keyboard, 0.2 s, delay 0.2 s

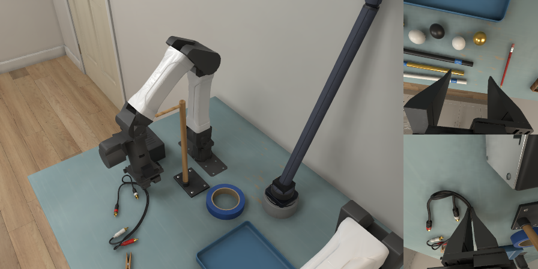R -176 818 698, 16 97 -19, 81 -2 59, 5. L 78 719 167, -6 100 -1, 56 2 -83, 75. Camera 831, 0 66 75, 100 0 0

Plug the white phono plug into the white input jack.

R> a8 r3 s5 e12 j1 x5
